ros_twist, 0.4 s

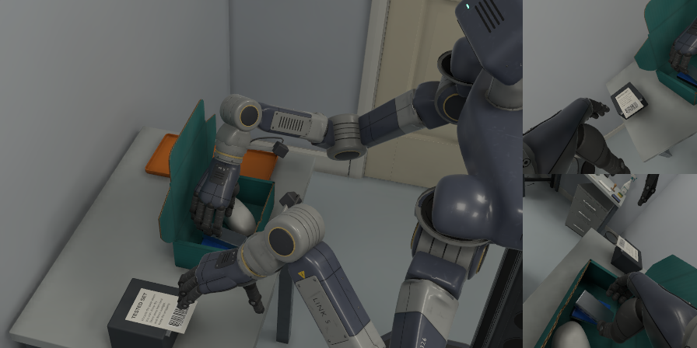R 519 33 78, 5 -3 -100, 14 99 -3, 45, tips 15 17 124, 21 76 125, 4 77 125, -13 78 122, -27 79 109. L 419 327 210, 0 0 -100, -100 0 0, 96, tips 15 12 123, 21 -106 124, 4 -106 125, -13 -107 122, -28 -104 102. Base. Camera 184 1006 1121, 19 -72 -66, -96 -26 1

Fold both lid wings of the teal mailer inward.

right_twist: {linear: {x: 0.000, y: -0.001, z: 0.026}, angular: {x: 0.00, y: 0.00, z: 0.00}}
right_gripper: {position: 0.045}
right_thumb: {thumb_x: 0.000, thumb_y: 0.000, thumb_z: 0.000}
right_index: {index_x: 0.000, index_y: 0.000, index_z: 0.000}
right_middle: {middle_x: 0.000, middle_y: 0.000, middle_z: 0.000}
right_ring: {ring_x: 0.000, ring_y: 0.000, ring_z: 0.000}
right_little: {little_x: 0.000, little_y: 0.000, little_z: 0.000}
left_twist: {linear: {x: 0.000, y: 0.000, z: 0.000}, angular: {x: 0.00, y: 0.00, z: 0.00}}
left_gripper: {position: 0.096}
left_thumb: {thumb_x: 0.000, thumb_y: 0.000, thumb_z: 0.000}
left_index: {index_x: 0.000, index_y: 0.000, index_z: 0.000}
left_middle: {middle_x: 0.000, middle_y: 0.000, middle_z: 0.000}
left_ring: {ring_x: 0.000, ring_y: 0.000, ring_z: 0.000}
left_little: {little_x: 0.000, little_y: 0.000, little_z: 0.000}
cmd_vel: {linear: {x: 0.000, y: 0.000}, angular: {z: 0.000}}
